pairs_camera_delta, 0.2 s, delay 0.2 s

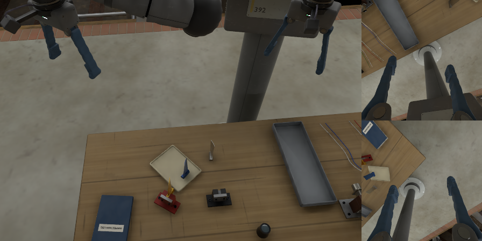R -271 -147 707, 1 61 79, -85 -41 33, 124. L 298 -162 736, 1 61 80, -85 -41 32, 124. Camera 770, -1 -61 -79

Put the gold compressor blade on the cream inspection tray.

R: position x=+3 y=+17 z=-8 rotation rx=-0.5 ry=-0.4 rz=+0.3 grip=-8
